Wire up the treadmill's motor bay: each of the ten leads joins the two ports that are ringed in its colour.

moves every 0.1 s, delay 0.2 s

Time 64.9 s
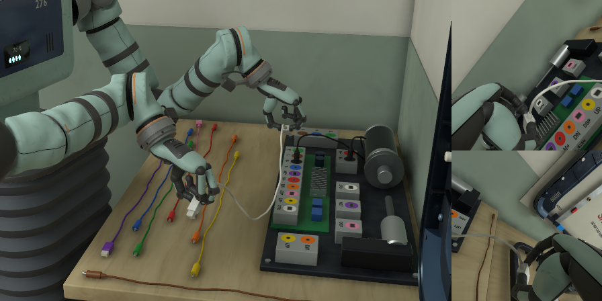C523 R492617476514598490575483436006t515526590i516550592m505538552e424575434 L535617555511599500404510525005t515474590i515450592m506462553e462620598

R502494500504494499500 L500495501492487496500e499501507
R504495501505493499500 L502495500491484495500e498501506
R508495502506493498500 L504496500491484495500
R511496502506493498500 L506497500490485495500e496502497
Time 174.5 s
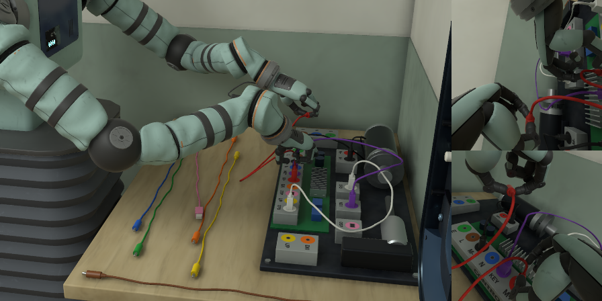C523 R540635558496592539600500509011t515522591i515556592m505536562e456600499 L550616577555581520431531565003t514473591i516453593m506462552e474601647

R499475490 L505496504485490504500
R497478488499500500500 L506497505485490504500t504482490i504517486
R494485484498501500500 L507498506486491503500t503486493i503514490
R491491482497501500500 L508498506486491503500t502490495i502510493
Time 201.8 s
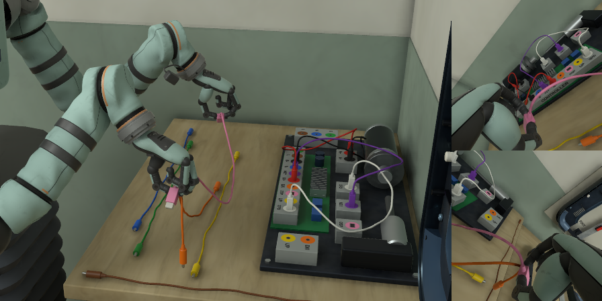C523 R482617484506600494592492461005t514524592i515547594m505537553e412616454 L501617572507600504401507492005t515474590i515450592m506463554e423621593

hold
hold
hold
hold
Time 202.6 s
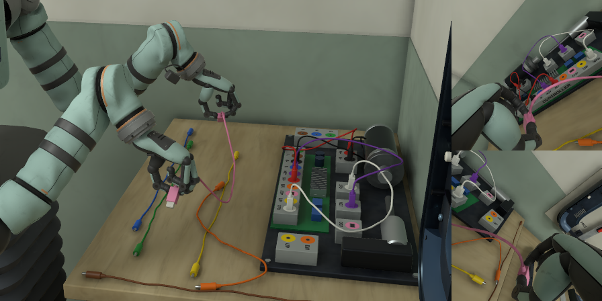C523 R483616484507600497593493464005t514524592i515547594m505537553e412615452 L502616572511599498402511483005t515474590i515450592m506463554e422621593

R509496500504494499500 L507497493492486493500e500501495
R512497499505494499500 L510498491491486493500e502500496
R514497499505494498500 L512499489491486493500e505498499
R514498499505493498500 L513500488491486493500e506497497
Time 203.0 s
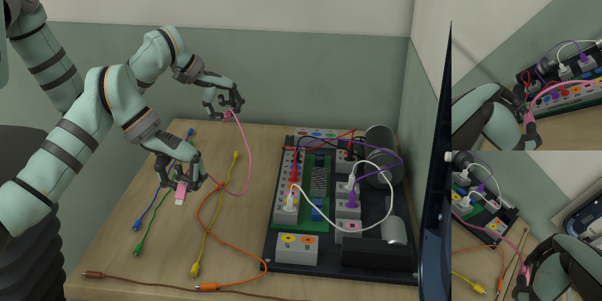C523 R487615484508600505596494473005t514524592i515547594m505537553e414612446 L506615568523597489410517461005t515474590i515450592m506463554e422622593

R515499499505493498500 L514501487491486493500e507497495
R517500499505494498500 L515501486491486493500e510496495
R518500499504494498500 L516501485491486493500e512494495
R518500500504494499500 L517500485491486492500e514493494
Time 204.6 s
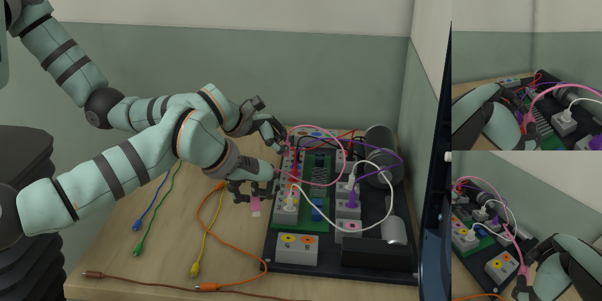C523 R517620484508593535599489508005t514524592i515547594m505537553e424601439 L536625544573567487480502402005t515474591i515450592m506462553e440610570

R501503500503496499500 L502524498
L499507500
hold
hold
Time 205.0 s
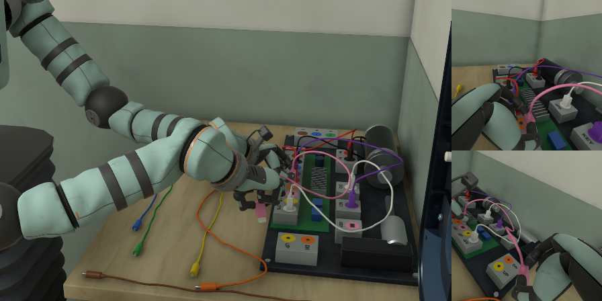C523 R518622484507592539598487513005t514524592i515547594m505537553e424600439 L538637542575565488484500401005t515474591i515450592m506462553e440608567

hold
hold
R499499501
L499499501
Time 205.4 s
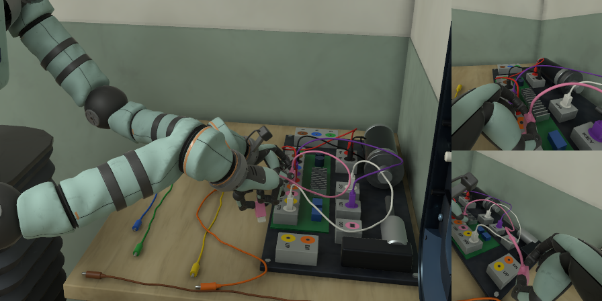C523 R518622484507592539598487513005t514524592i515547594m505537553e424601439 L538636542575565487483500401005t515474591i515450592m506462553e440608567

L500501501500499500500
L500505501501497501500
L500506501502497501500
L500505500501498501500
L499504501
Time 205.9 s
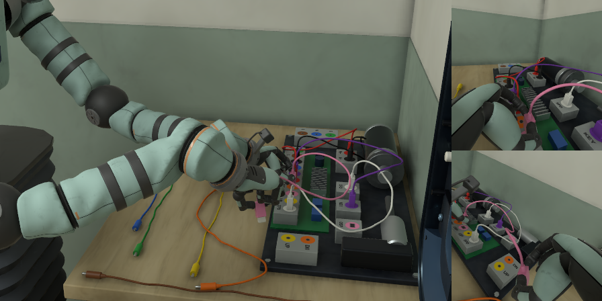C523 R518622484507592539598487513005t514524592i515547594m505537553e424601439 L538638543574566490486501401005t515474591i515450592m506462553e442607565

L499502501
L499501501
L499502501
hold
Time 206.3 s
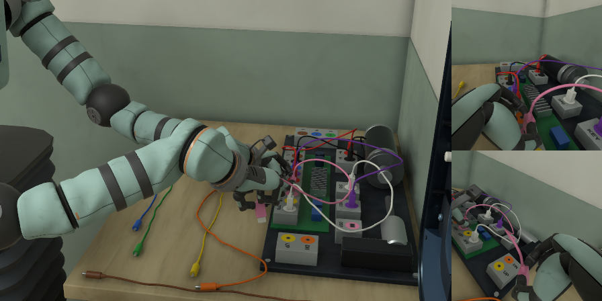C523 R518622484507592539598487513005t514524592i515547594m505537553e424601439 L538640543574567491487502401005t515474591i515450592m506462553e442606564

hold
hold
hold
hold
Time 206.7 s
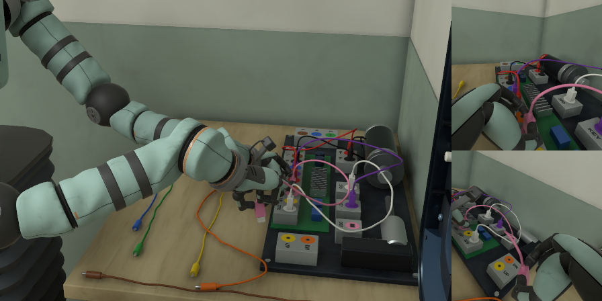C523 R518622484507592539598487513005t514524592i515547594m505537553e424601439 L538641543574567491487502401006t516474591i515450591m506462553e442606564

hold
hold
hold
hold
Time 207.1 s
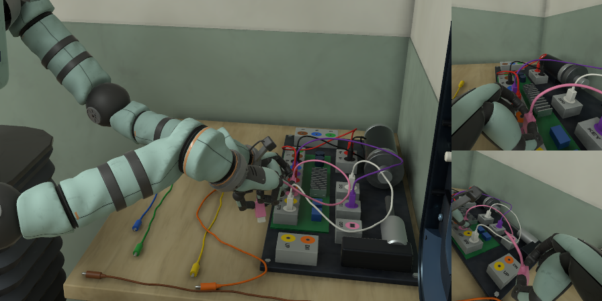C523 R518622484507592539598487513005t514524592i515547594m505537553e424601439 L538641543574567491487501401006t516474591i515450591m506462553e442606564

hold
L499503501500501498500t502478487i505520485
L498506501500503496500t503473481i506525478
L498507500t503472480
L499506500t502471479i507526477
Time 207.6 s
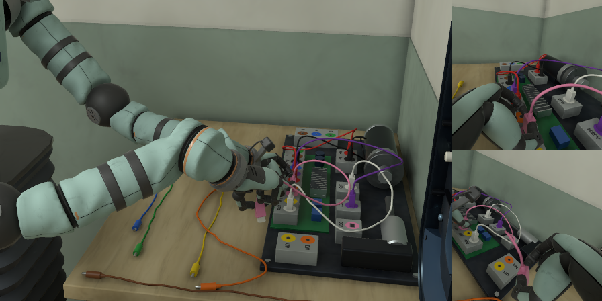C523 R517622484507592539598487513005t514524592i515547594m505537553e424601439 L538642543576565490485502401006t517474591i515450591m506462553e441607566

L500506500
L500506500500500500500
hold
L498503500
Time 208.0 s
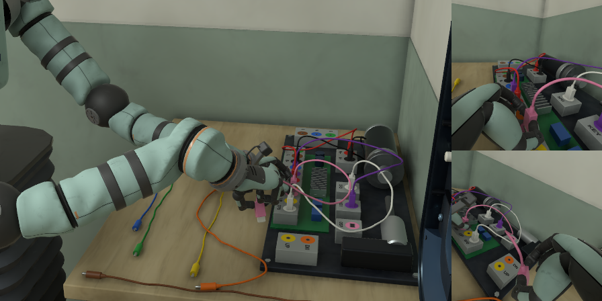C523 R517622484507592539598487513005t514524592i515547594m505537553e424601439 L539643543576564490485502401005t518474591i515450591m506462553e441607565

L498503500
hold
hold
hold
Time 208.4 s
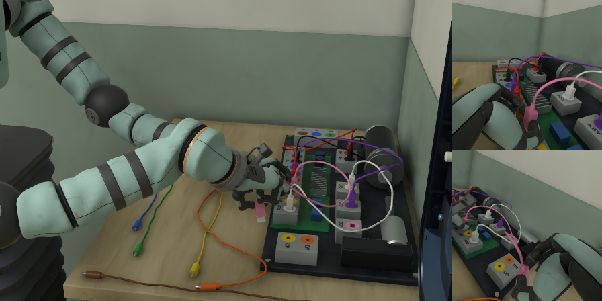C523 R517622484507592539598487513005t514524592i515547594m505537553e424601439 L539644543576564489484502401005t519473591i515450591m506462553e441607565

hold
hold
hold
hold
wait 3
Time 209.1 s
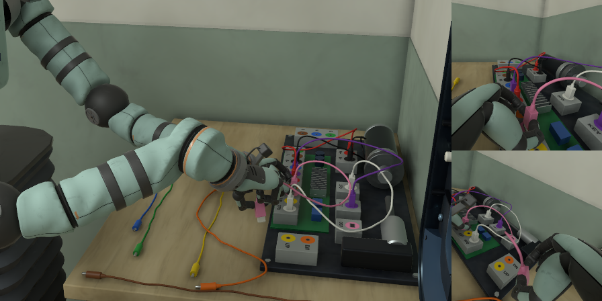C523 R517622484507592539598487513005t514524592i515547594m505537553e424601439 L539644543576564489484502401005t519473591i515450592m506462553e441607565

hold
Lt499472478i507527476
L499502501500501498500
L499503501501504493500e490509499
L498503501502506490500e486511499
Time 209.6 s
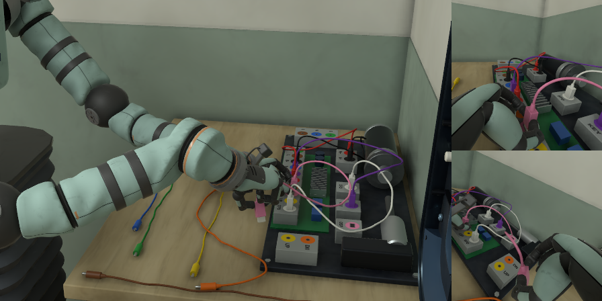C523 R517622484507592539598487513005t514524592i515547594m505537553e424601439 L539644543577563489484502401005t519473591i515450592m506462553e441607565

L499504501
L500506501500501498500e498500496
L500508501e498500493
L500509501e499499494
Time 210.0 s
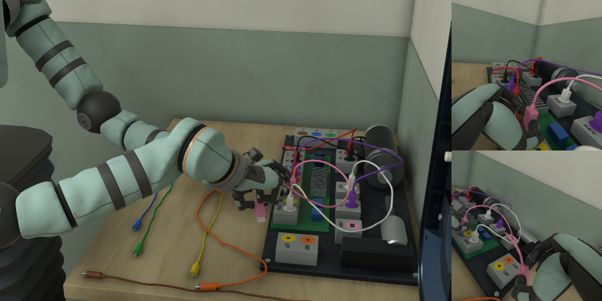C523 R517622484507592539598487513005t514524592i515547594m505537553e424600439 L538644543582556486479506402005t519473591i515450592m506462553e437610565

L500508500e501498496
hold
Lt501472477i507527477
hold
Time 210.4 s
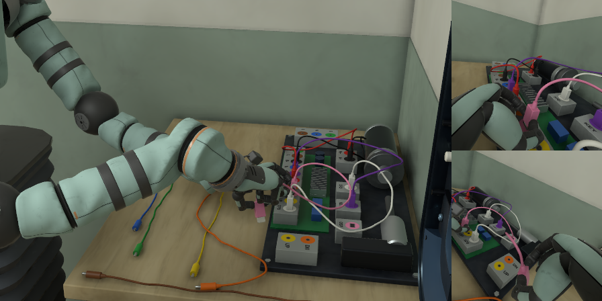C523 R517622484507592539598487513005t514524592i515547594m505537553e424600439 L539645542582555486479506402004t519473591i515449592m506462553e436610563

hold
hold
hold
Lt500473479i506526479
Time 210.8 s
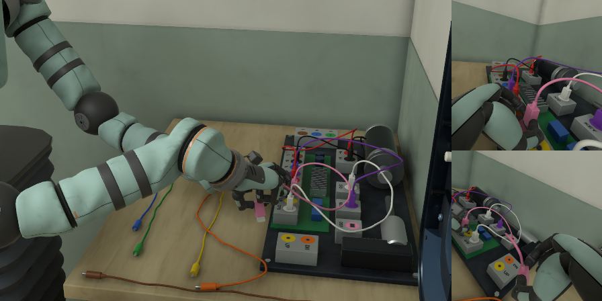C523 R517622484507592539598487513005t514524592i515547594m505537553e424600439 L539645542582555486479506402004t519473591i515449592m506462553e436610563

L500502501500500500500t499485492i503515492
L500499501t500501500i500501500
L500498501i500499500
Lt500502500i500498500
L499496500500500506500t500502500i500497500e506496502
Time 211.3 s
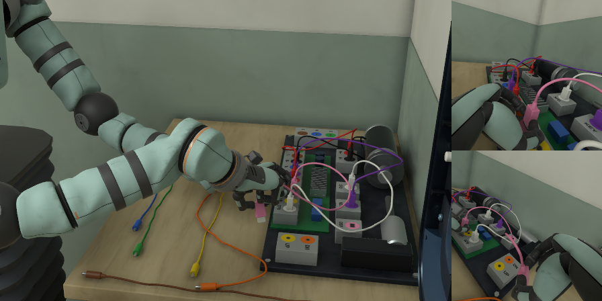C523 R518622484507592539598487513005t514524592i515547594m505537553e424601439 L539645543582556486479506402006t519474591i515449592m506462553e436611564

L499492500501499512500t500503500i500496500e511492501
L499491500501498515500t498504500i499496500m500501504e513489498
L499491501501498515500t497502500i500498500m500500505e514487496
L500491501502499516500t496500500m500500505e515484495
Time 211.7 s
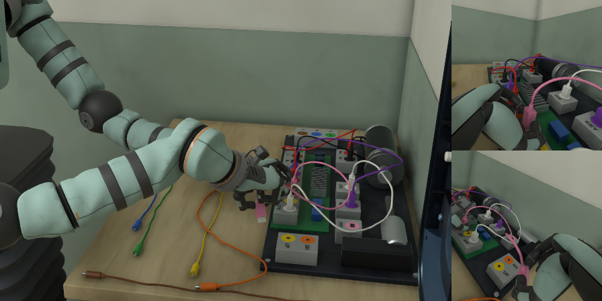C523 R518622484507592539598487513005t514524592i515547594m505537553e424601439 L539644542573567488480504402011t519477591i515445592m506462553e439608564

L500491500502499516500m499500505e517481494
L499491500501498515500m499501504e518480494
L499491501501498515500m500501504e518477494
L500491501501499516500e519473492
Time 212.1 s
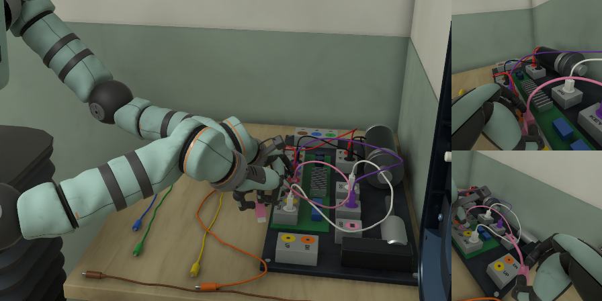C523 R518622484507592539598487513005t514524592i515547594m505537553e424601439 L538641542556582491481502402011t515477591i515444592m505463560e445602562

L500492500501499514500e518472490
L499494500501499509500e511481492
L498496501e505492496
hold
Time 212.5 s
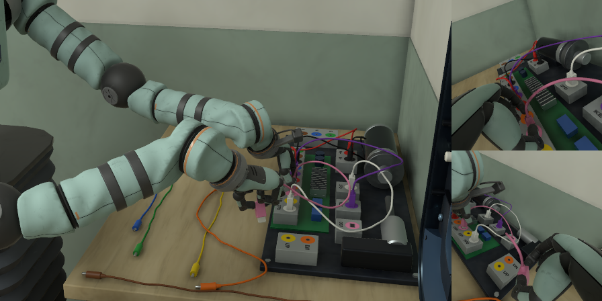C523 R518622484507592539598487513005t514524592i515547594m505537553e424601439 L538639542539592493483500401011t515477591i515444592m506463562e452592559

hold
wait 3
L498499501
hold
hold
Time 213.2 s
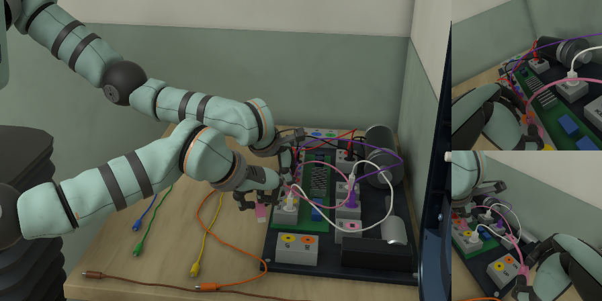C523 R518622484507592539598487513005t514524592i515547594m505537553e424601439 L538639542539592493483500401011t515477591i515444592m506463562e452592559

hold
L500497502t500495500i500505500
L502496503
Li500505500
L499498502i501504500
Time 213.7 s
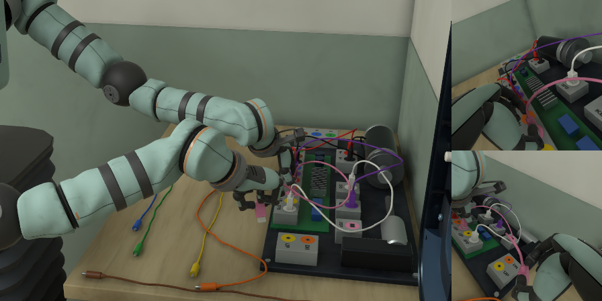C523 R518622484507592539598487513005t514524592i515547594m505537553e424601439 L538638543539592493483500401008t515475591i515447592m506463562e452592559

hold
Lt499499499
Lt500497499
Lt500497497i500505497m500500499
Lt500499500i499500500m499500500
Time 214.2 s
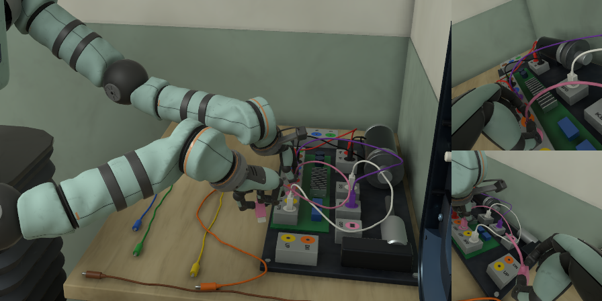C523 R518622484507592539598487513005t514524592i515547594m505537553e424601439 L539638543539592493483500401002t515472591i516451592m506463562e452592559

Lt500497499i500504498
Lt501493497i502507496m500500497
Lt500500501i500499501m500500501
L497499501i499498501m500500501
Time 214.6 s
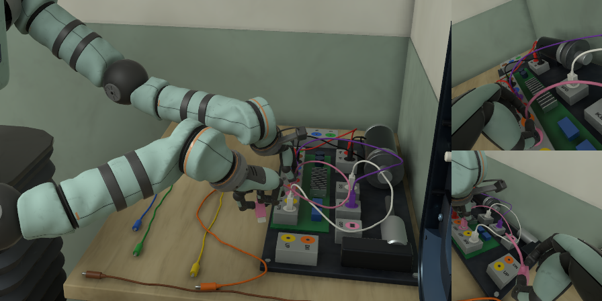C523 R518622484507592539598487513005t514524592i515547594m505537553e424601439 L539638543539592493483500401000t515469590i516454591m505464562e452592559

L497500500i498497501
L496501500
L496501500
L497503500
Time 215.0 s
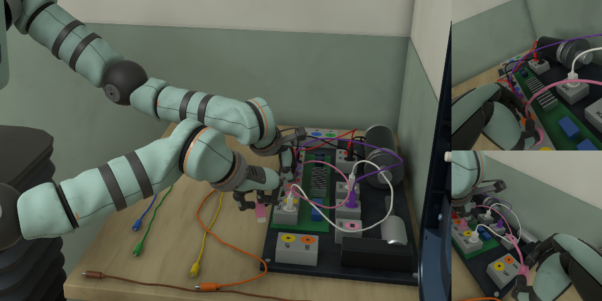C523 R518622484507592539598487513005t514524592i515547594m505537553e424601439 L538639543539592493483500401000t515470591i515452592m505464562e452592559

L498505500i500501500
L499507501t498500501
L499509502
L499510502t498501502
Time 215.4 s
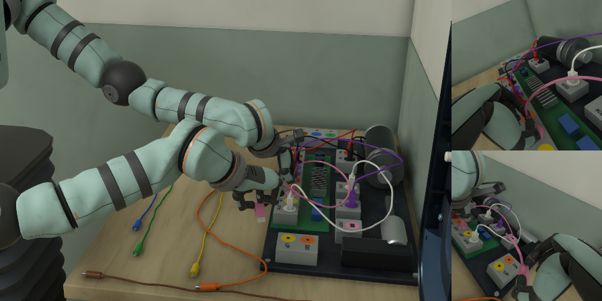C523 R517622484507592539598487513005t514524592i515547594m505537553e424601439 L538639542539592493483500401000t516469589i515452591m505464562e452592559

L499510502
L499510502t497501502
Lt497501502
hold
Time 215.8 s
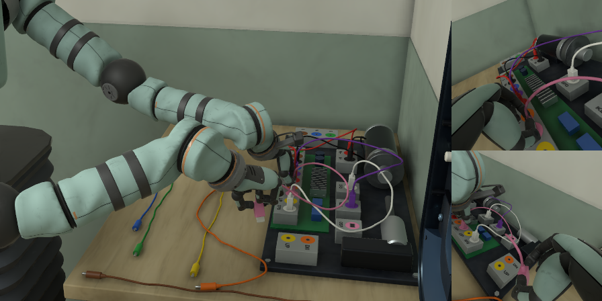C523 R517622484507592539598487513005t514524592i515547594m505537553e424601439 L538640542539592493483500401000t516469589i516452591m505464562e452591558

Lt497501503i500499502
hold
Lt496501503
L499506502t496505503i499494502
L499502502500500500500t496512504i498489502
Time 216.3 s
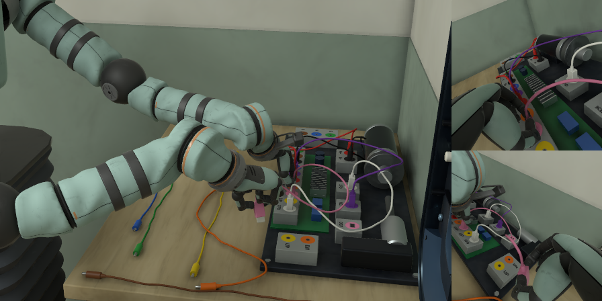C523 R517622484507592539598487513005t514524592i515547594m505537553e424601439 L538640542539592493483500401000t516469590i516452591m505464562e452591558

L499498502t496514504i498487502
L498497501t497514503i498489501
L495496500t497511501i499499499
L484485503500500499500t501502499i500503499e489519509
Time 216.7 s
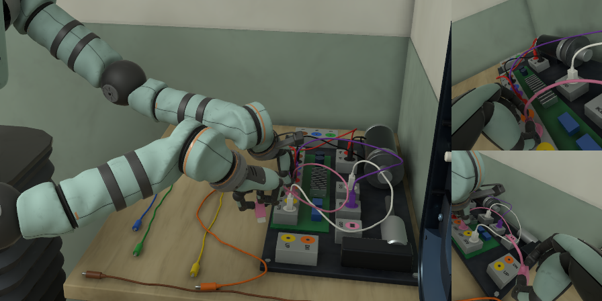C523 R518622484507592539598487513005t514524592i515547594m505537553e424601439 L538640543539592493483500401011t513476592i514442593m505464562e451593559

L472473505500501499500t503496498e481530515
L467468507502504501500e481527516
L468466507504508503500e484520511
L475463506505511504500e489512506
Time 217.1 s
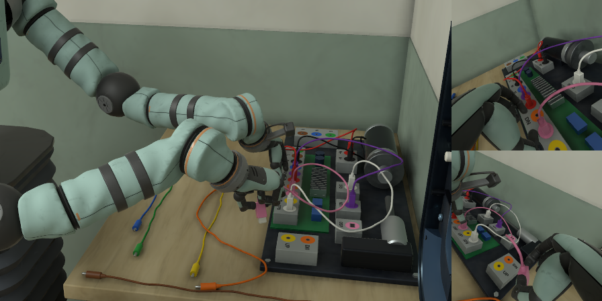C523 R518622484507592539598487513005t514524592i515547594m505537553e424601439 L530633544539592492481500402015t513480591i514443592m505464562e444604564

L483463504506512504500
L491477502504508503500t500499500
L497491501
hold
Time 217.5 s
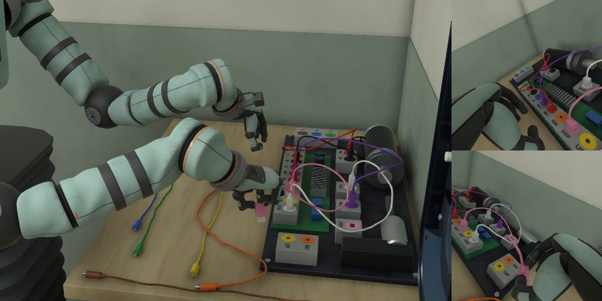C523 R518622484507592539598487513005t514524592i515547594m505537553e424601439 L521618546534594493466505406013t514478591i514443592m505464562e441608566

hold
hold
B504506505
B509518514
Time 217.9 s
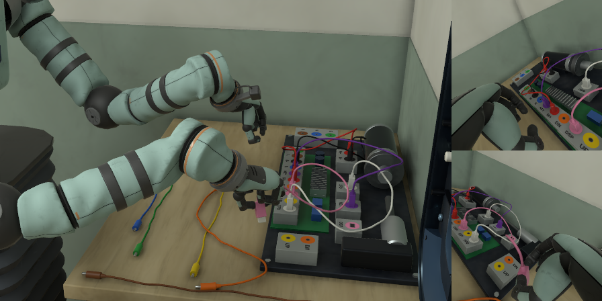C523 R518622484507592539598487513005t514524592i515547594m505537553e424601439 L520618546533594493465506406012t514477591i514443592m505464562e441607565

L501500503 B515530523
Rt502519488i505478483m500501499 B520541531
Rt501515491i504482487 B524549537
Rt501510494i503485490 B527553541
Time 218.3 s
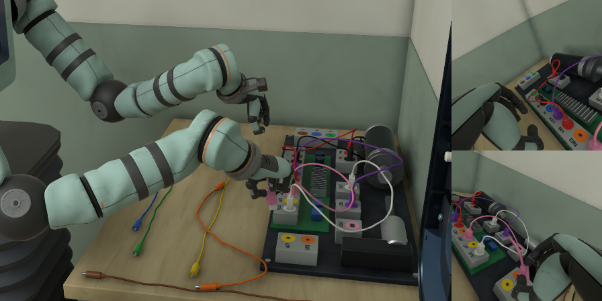C523 R527622504504591540597487520006t514524592i515547594m505538553e438600454 L526617565533594496471506404012t514477591i514443592m505464562e446607581

B527554542
B525551540
B522546536
B519538530
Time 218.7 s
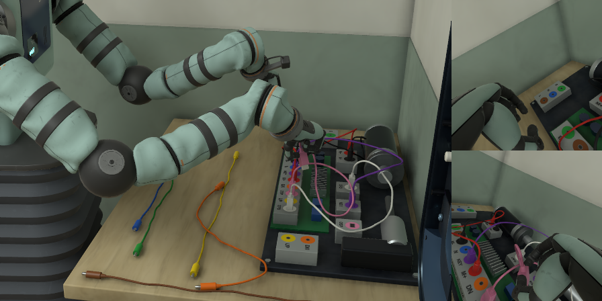C523 R545623546499592540594487532006t513524592i515547594m505538552e460601483 L536618607533594499483505402012t514477591i514443592m505464562e453608610

B514527521
B508515511
hold
hold
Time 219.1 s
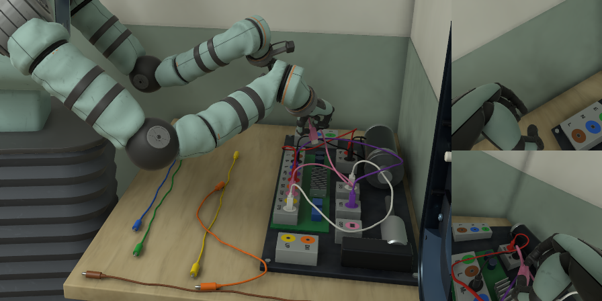C523 R551622570496592539592487538006t513524592i515547594m505538552e471601500 L538618630533594501490505401012t514477591i514443592m505464562e455608627

hold
hold
hold
hold
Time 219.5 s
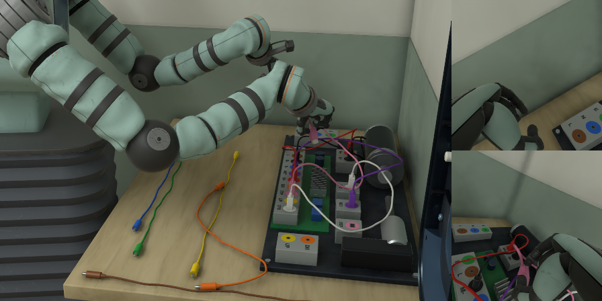C523 R550622567497592540592487538006t513524592i515547594m505538552e471601500 L537617627534594502490506401012t514477591i514443592m505464562e455607627

hold
hold
hold
R498487498502508499500 L499496499498505499500
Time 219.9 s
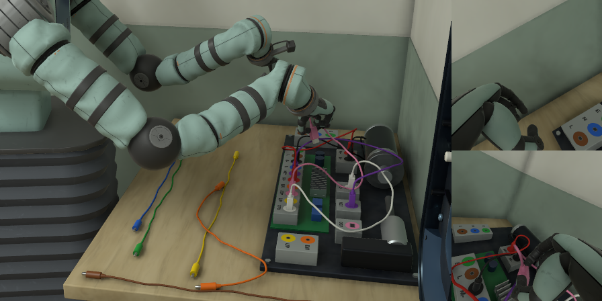C523 R551622568497592540592487538006t513524592i515547594m505538552e471601500 L538618628533594502490505401012t514477591i514443592m505464562e456607627

R498477498504515498500 L500496499496510498500
R498479496505517498500 L500496498496512497500
R499487494505518498500t501513493i503484489 L500496496496512497500
R500493491505518498500t501512494i503484490 L501496492495512498500
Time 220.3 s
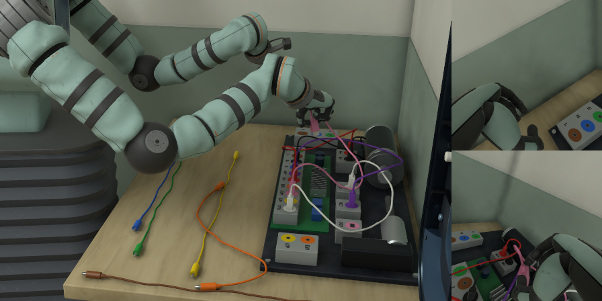C523 R551616567506590544597484520006t513524592i515547594m505538552e469603499 L538616627536593494478502402012t514477591i514443592m505464562e454609631

R500496489504518498500t501513493i503484489 L503497490495512498500
R500498487504518498500t502515492i504482487 L504497488496512498500e502497518
R500499486504518497500t502516491i504481486 L504497486496512497500e505494523
R501499485504518497500t503518490i505479484 L504497486495512497500e505493523
